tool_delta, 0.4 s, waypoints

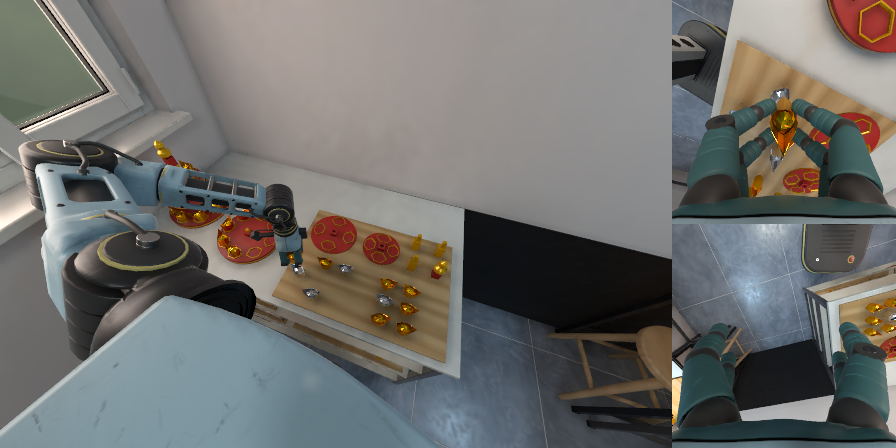R 444 333 -90, 0 100 1, -81 0 59, 112, tips 19 -66 131, 19 66 131, -19 66 131, -19 -66 131. L -124 579 334, 0 100 0, -9 0 100, 15, tips 19 15 131, 19 -16 130, -19 -15 130, -19 15 130. Base. Head 36 52. Camera 1454, 0 79 62, 100 0 0

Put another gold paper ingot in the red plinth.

R500500500t500500500i500500500m500500500r500500500 L623566523500501470497t500499499i500501500m500501500r500499499 B500500500 E500500
